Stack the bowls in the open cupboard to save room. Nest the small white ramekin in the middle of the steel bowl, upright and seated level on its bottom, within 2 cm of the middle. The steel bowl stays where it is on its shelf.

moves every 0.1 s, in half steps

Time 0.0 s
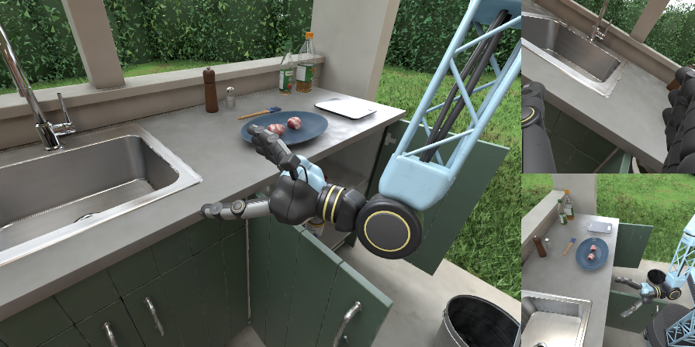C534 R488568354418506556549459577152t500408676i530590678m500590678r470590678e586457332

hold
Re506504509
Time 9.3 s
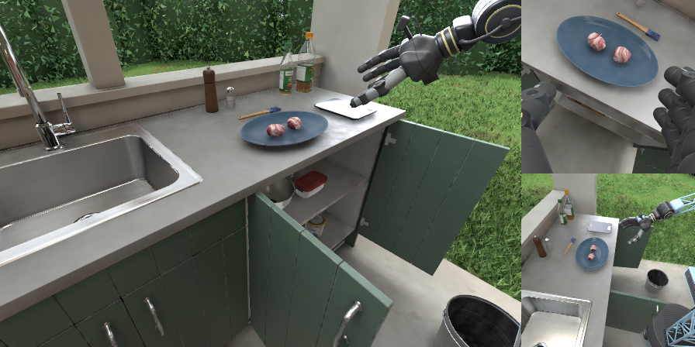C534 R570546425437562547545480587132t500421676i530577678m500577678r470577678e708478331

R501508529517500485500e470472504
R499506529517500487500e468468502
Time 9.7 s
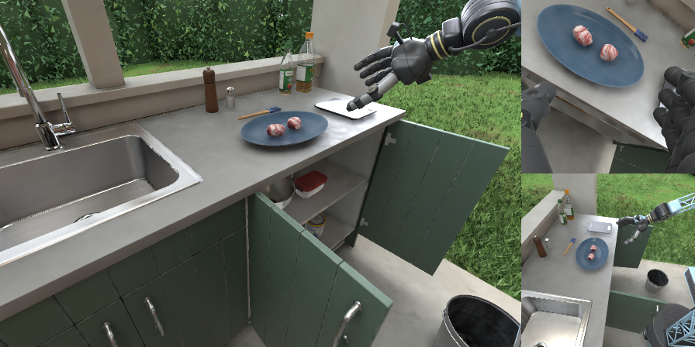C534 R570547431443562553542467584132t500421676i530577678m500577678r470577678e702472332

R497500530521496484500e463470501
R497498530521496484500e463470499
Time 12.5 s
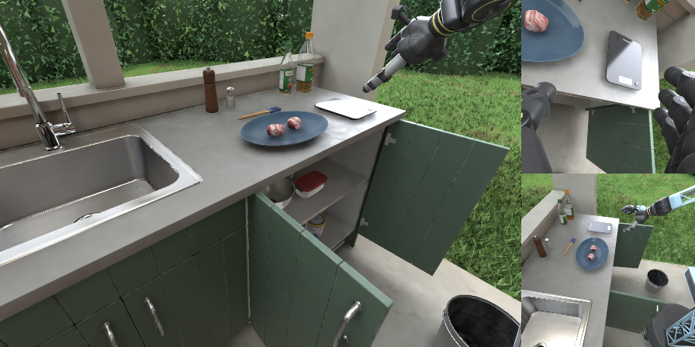C534 R590536445480564575564451559132t500421676i530577678m500577678r470577678e644429304

R529474493493528522500e479484466
R529472493494528524500e481486466
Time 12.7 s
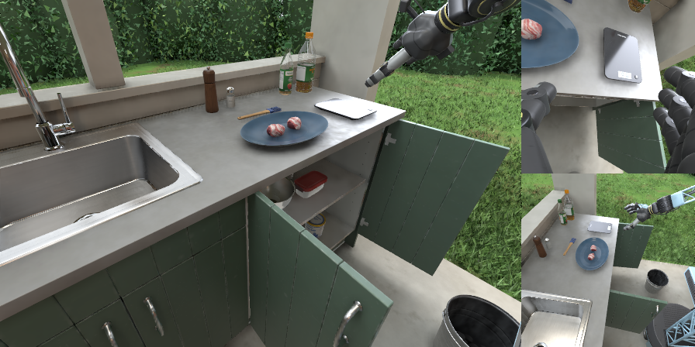C534 R593533444483564575575460552132t500421676i530577678m500577678r470577678e642428301

R530466495496528526500e481486466
R528466495499526527500e481488468
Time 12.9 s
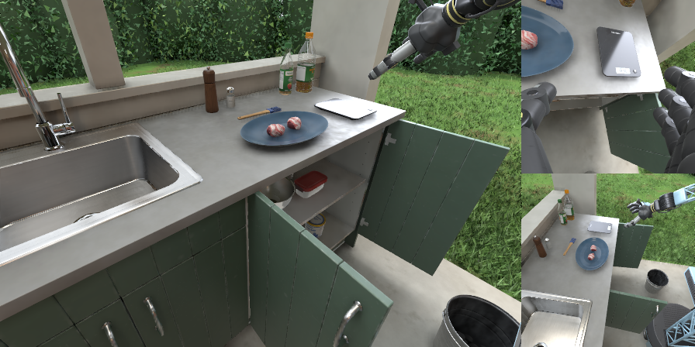C534 R596530443484563576584468544132t500421676i530577678m500577678r470577678e640426297

R530466503499526529500e482488471
R529468509502522531500e484492479
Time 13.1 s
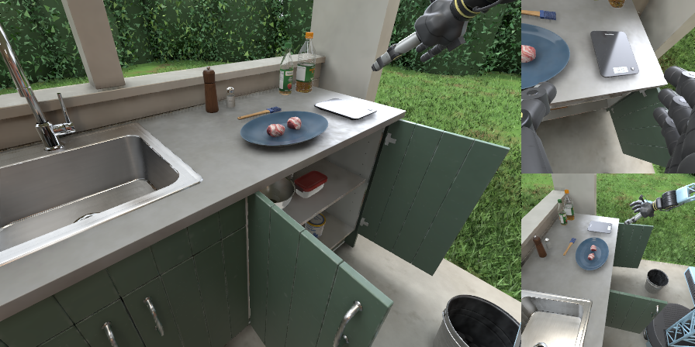C534 R599526443485562577590477536132t500421676i530577678m500577678r470577678e638425294

R525474518504514526500
R522484523505506521500
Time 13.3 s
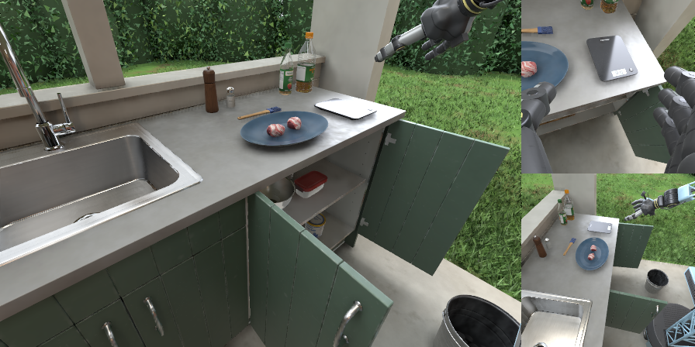C534 R601524444484560578594485531132t500421676i530577678m500577678r470577678e637425293

R517492527506500517500
R515500525508496515500
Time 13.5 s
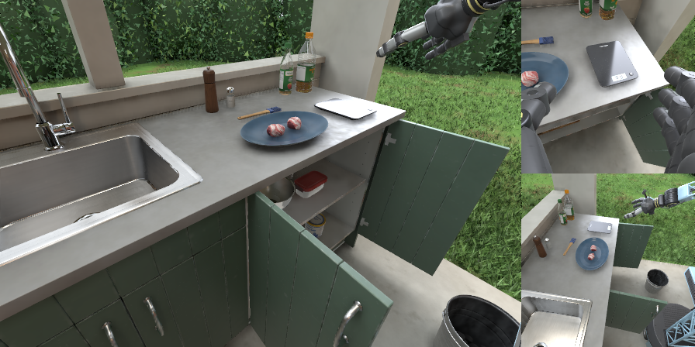C534 R604523447481557580595491530132t500421676i530577678m500577678r470577678e637425294

R508506523507494511500e481508521
R505510519504492509500e481508523
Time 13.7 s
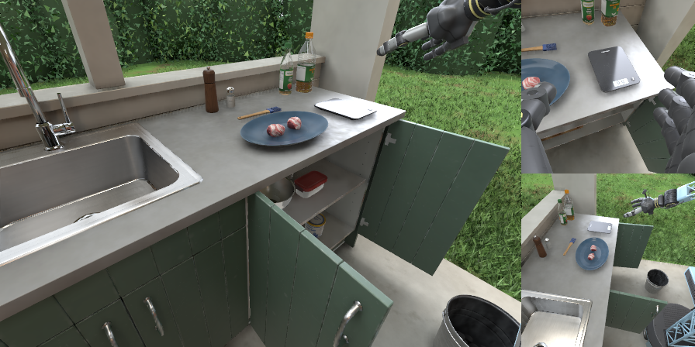C534 R605523450476553581595495532132t500421676i530577678m500577678r470577678e635426296

R502512516504490509500e483508523
R505514513504490507500e487510524
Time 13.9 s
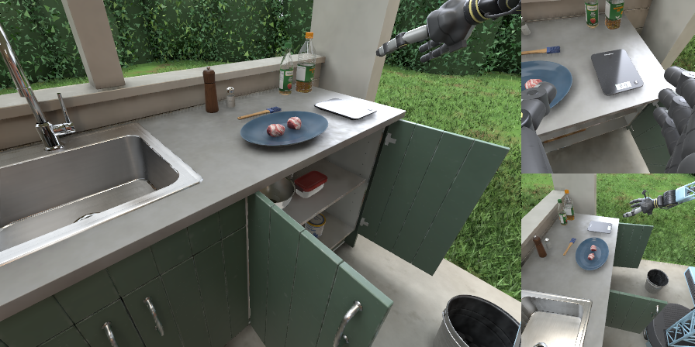C534 R605524452471551581594498535132t500421676i530577678m500577678r470577678e633427299

R502516510503490505500e487510524
R502514508501490506500e487508522
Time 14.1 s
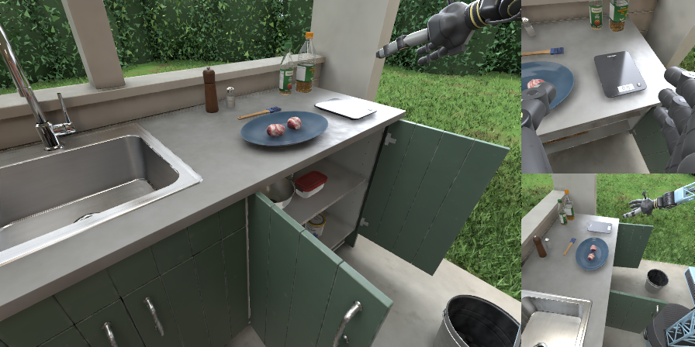C534 R605526453468550580593499538132t500421676i530577678m500577678r470577678e632428301

R501514504500490506500e487508522
R500516502500490506500e487510520
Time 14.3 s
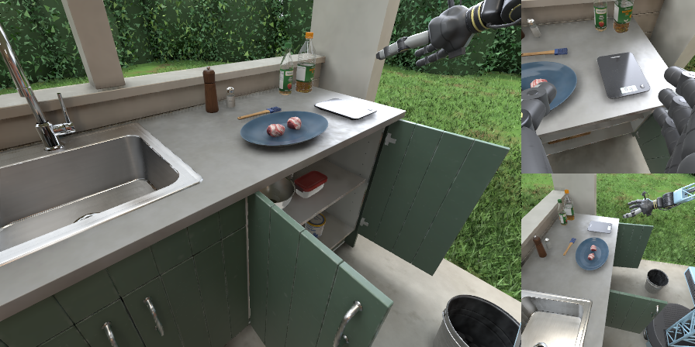C534 R605528454463549579591501542132t500421676i530577678m500577678r470577678e631428303

R500516500499490504500e488510519
R500514498499490504500e488508518
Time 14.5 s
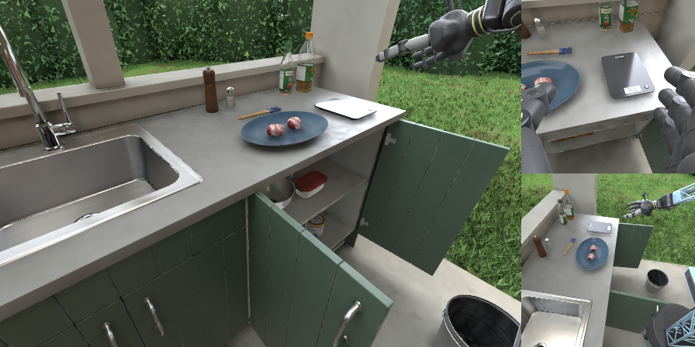C534 R605529454459549577589503545132t500421676i530577678m500577678r470577678e630429305

R501512498499490504500e487508516
R499514496499490502500e487508516
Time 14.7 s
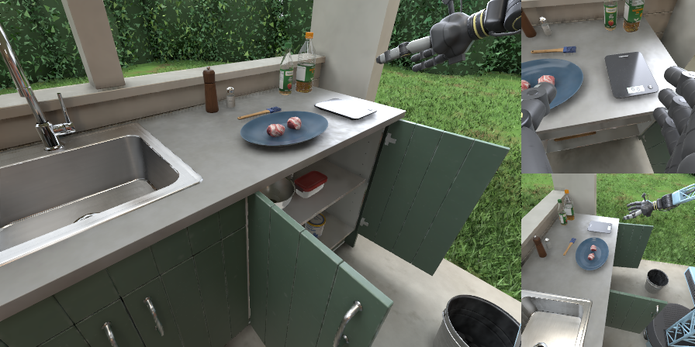C534 R605531453456548575587504549132t500421676i530577678m500577678r470577678e628430307

R499512496499492502500e489506513
R500508494499492502500e488506511
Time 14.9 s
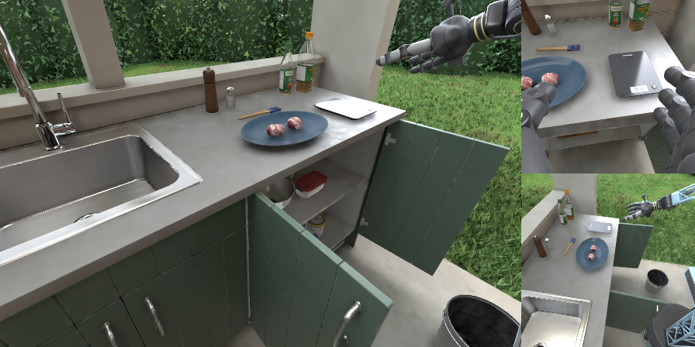C534 R605532453453548574586505551132t500421676i530577678m500577678r470577678e627431308

R500508494497494503500e488506509
R499508494497494503500e490506509
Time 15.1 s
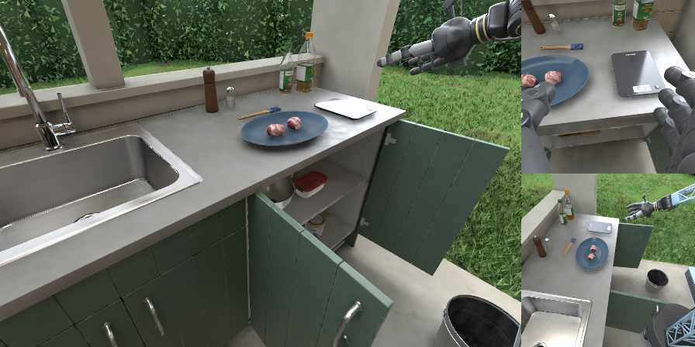C534 R604533452451549572584507553132t500421676i530577678m500577678r470577678e626431309

R500508494499494502500e490504509
R500508494499494502500e492504508
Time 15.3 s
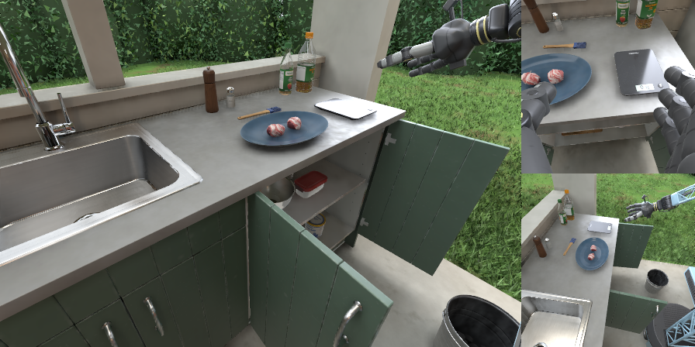C534 R604534452449549571583508555132t500421676i530577678m500577678r470577678e625432310

R499506494498496500500e493504506
R501504496498496500500e493502506
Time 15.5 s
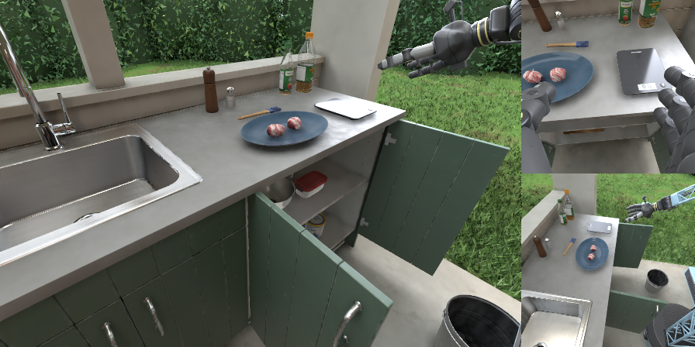C534 R604535451447549569582509556132t500421676i530577678m500577678r470577678e624432311

R499502496498496500500e495502505
R499502496e497502503
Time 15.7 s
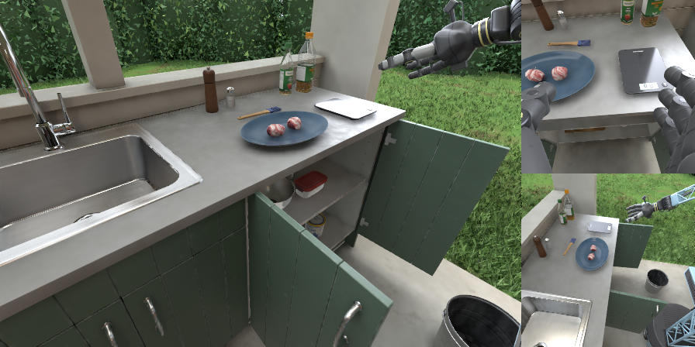C534 R604535451446549569581509557132t500421676i530577678m500577678r470577678e623432311

R501504498498498500500e497502503
hold
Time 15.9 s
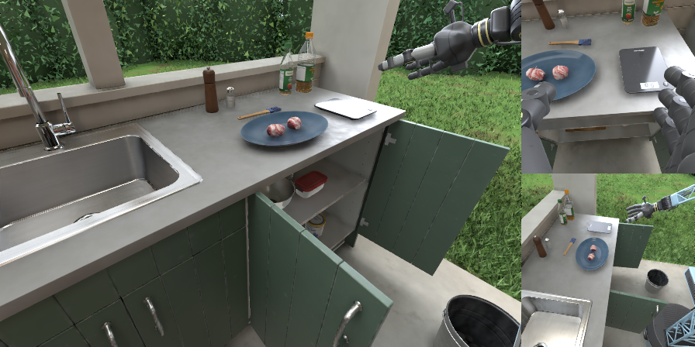C534 R604535450446550568581509558132t500421676i530577678m500577678r470577678e623433312

hold
hold
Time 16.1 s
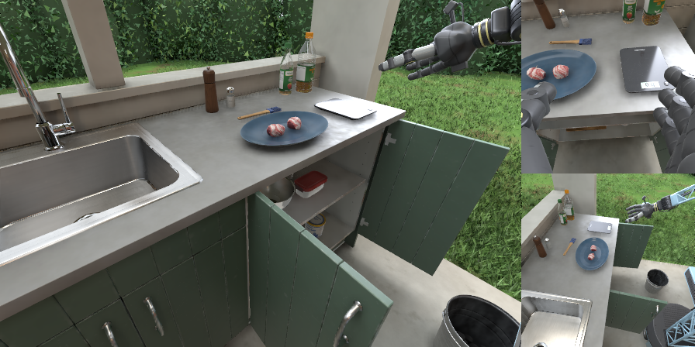C534 R604536450445550567581510558132t500421676i530577678m500577678r470577678e623433312

R500498498
R500502498
R500508500e500508500
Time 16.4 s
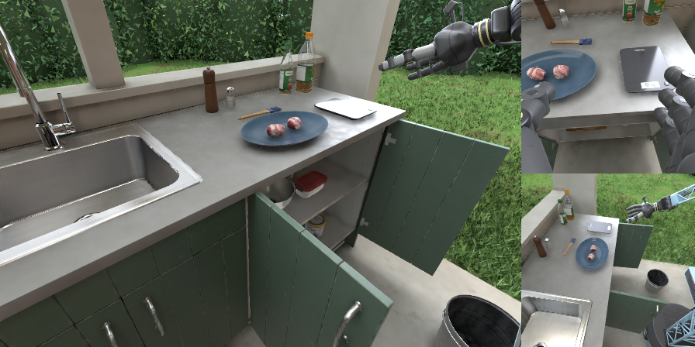C534 R604536450445550567581510558132t500421676i530577678m500577678r470577678e623433312

R500516500e500518500
R502524500e500526498
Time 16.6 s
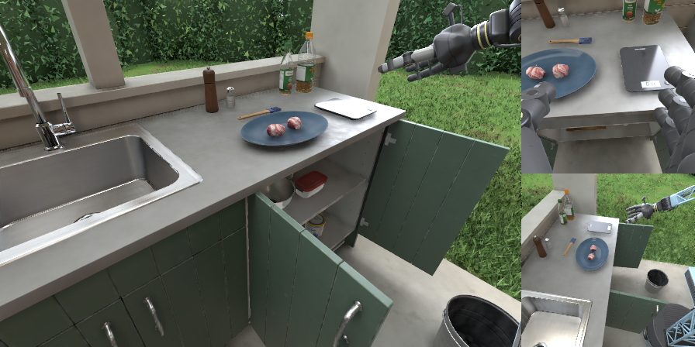C534 R604537450445550567581510558132t500421676i530577678m500577678r470577678e623434312

R501530498e500532498
R500538500e500538500
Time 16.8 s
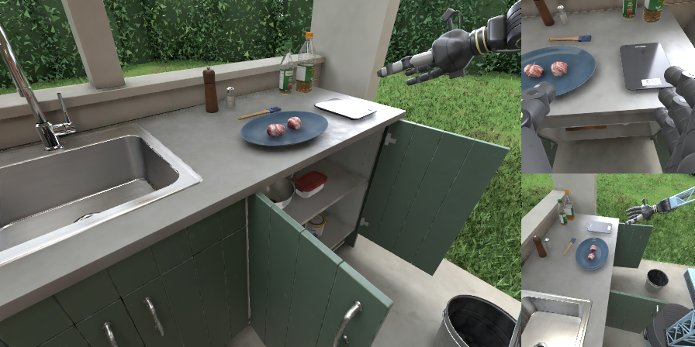C534 R604541450445550567581510558132t500421676i530577678m500577678r470577678e623438312

R500544500e500544502
R500552500e499546504
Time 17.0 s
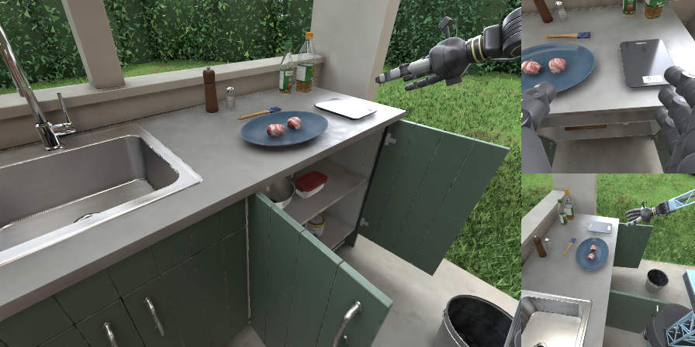C534 R604544450445550567581510558132t500421676i530577678m500577678r470577678e623442312

R500552500e499546504
R500546500e500544502
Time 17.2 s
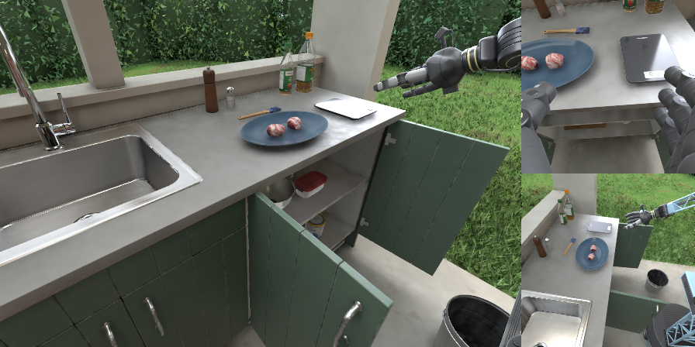C534 R604551450445550567581510558132t500421676i530577678m500577678r470577678e623447313

R502540500e500542498
R501540498e500542498
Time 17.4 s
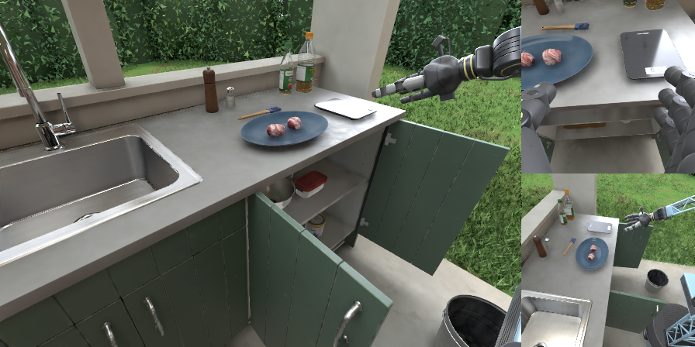C534 R604555450445550567581510558132t500421676i530577678m500577678r470577678e623452313

R500542500e500542500
R500544500e500542502
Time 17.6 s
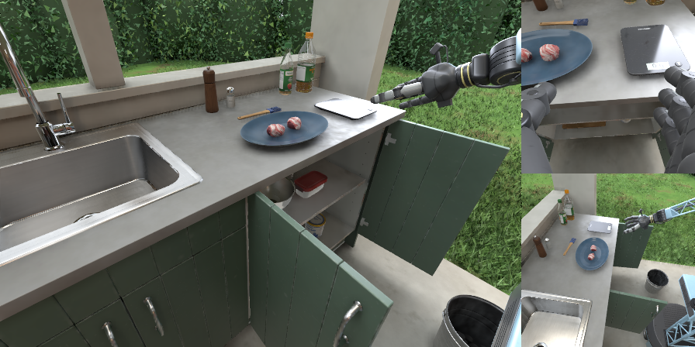C534 R604560450445550567581510558132t500421676i530577678m500577678r470577678e623456313

R500540500e500542500
R500540498e500542498
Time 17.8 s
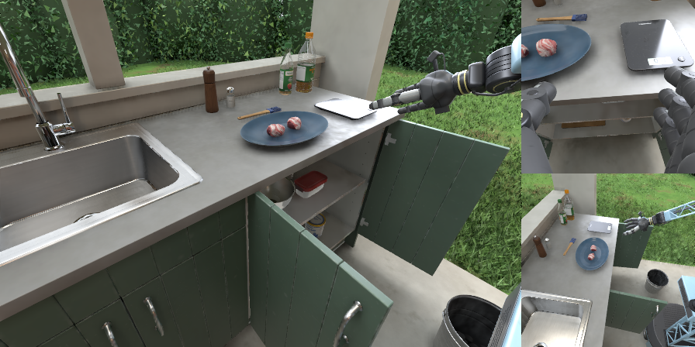C534 R604565450445550567581510558132t500421676i530577678m500577678r470577678e623460313

R500542500e500542500
R500542500e500542500
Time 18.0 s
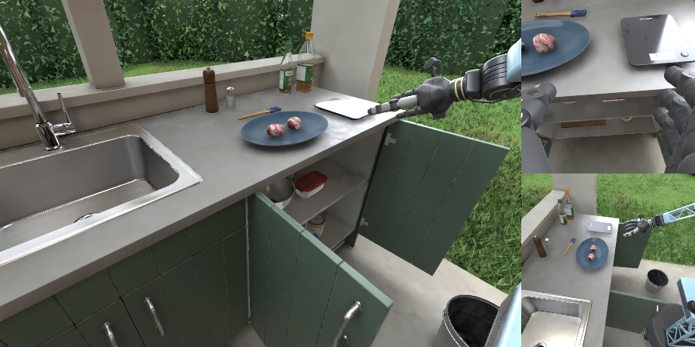C534 R604568450445550567581510558132t500421676i530577678m500577678r470577678e623465313

R500540500e500542500
R500538498e501542498
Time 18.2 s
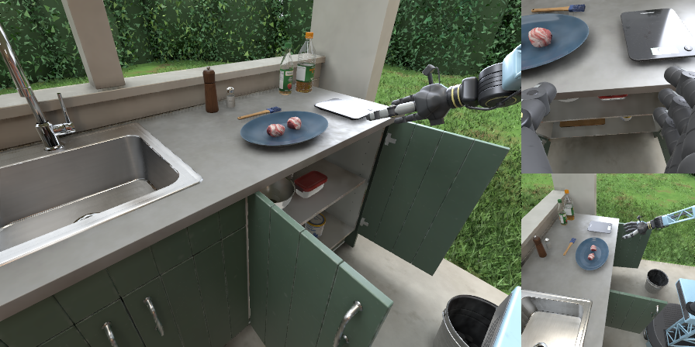C534 R604572450445550567581510558132t500421676i530577678m500577678r470577678e623469313

R502542500e500544500
R502544500e500544500
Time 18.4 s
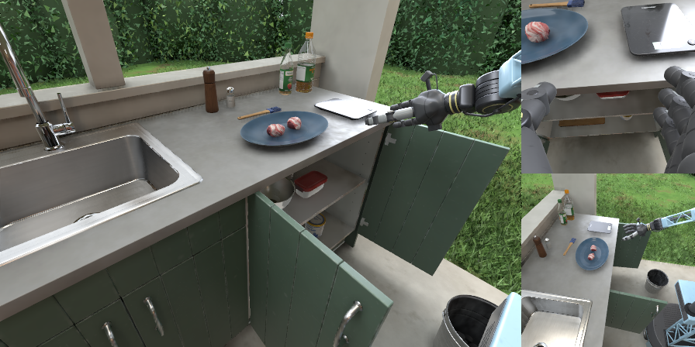C534 R604578450445550567581510558132t500421676i530577678m500577678r470577678e623474313

R500544500e500544502
R500542500e500542500
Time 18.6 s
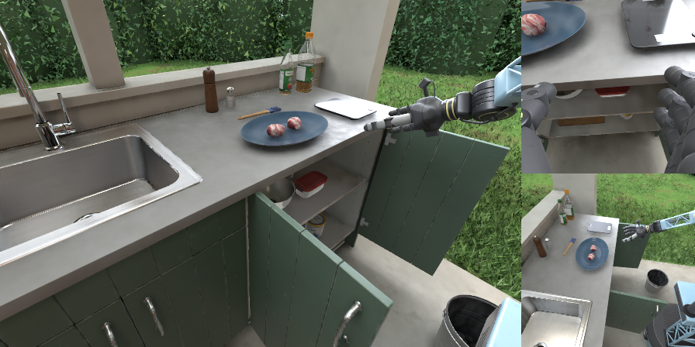C534 R604582450445550567581510558132t500421676i530577678m500577678r470577678e623478313

R500540500e500542500
R500542500e500542500
